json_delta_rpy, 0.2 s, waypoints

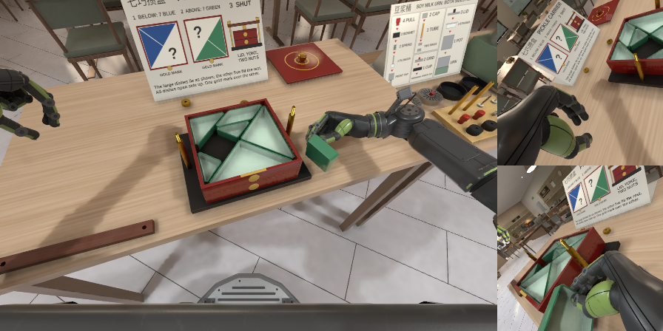R 461 -163 79, -56 78 -29, 82 57 -4, 0, tips 14 39 124, 23 52 126, 6 53 126, -10 42 56, -22 42 51. L 370 368 224, 0 0 -100, -93 37 0, 19, tips 15 -30 124, 24 -64 125, 7 -64 126, -10 -40 66, -22 -39 60. Base. Head 0 55. Camera 93 1 498, 57 0 -82, 0 -100 0

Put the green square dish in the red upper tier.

{"right": {"position": {"x": 9.2, "y": -7.9, "z": 4.9}, "rotation": {"roll": -4.5, "pitch": -1.0, "yaw": -1.0}, "thumb": {"thumb_x": 3.0, "thumb_y": 18.4, "thumb_z": -6.9}, "index": {"index_x": -2.2, "index_y": -9.6, "index_z": -3.9}, "middle": {"middle_x": -0.6, "middle_y": -8.5, "middle_z": -4.1}, "ring": {"ring_x": -0.2, "ring_y": 0.2, "ring_z": -0.1}, "little": {"little_x": 0.5, "little_y": 0.0, "little_z": -0.2}}, "left": {"position": {"x": -0.2, "y": 0.1, "z": 0.0}, "rotation": {"roll": 0.0, "pitch": -0.1, "yaw": 0.0}, "thumb": {"thumb_x": -0.3, "thumb_y": 0.2, "thumb_z": 0.0}, "index": {"index_x": 0.0, "index_y": -0.3, "index_z": 0.0}, "middle": {"middle_x": 0.0, "middle_y": -0.5, "middle_z": 0.0}, "ring": {"ring_x": -0.1, "ring_y": -0.1, "ring_z": -0.1}, "little": {"little_x": 0.6, "little_y": -0.1, "little_z": -0.3}}, "base": {"forward": -0.1, "left": 0.0, "turn_left": 0.0}}
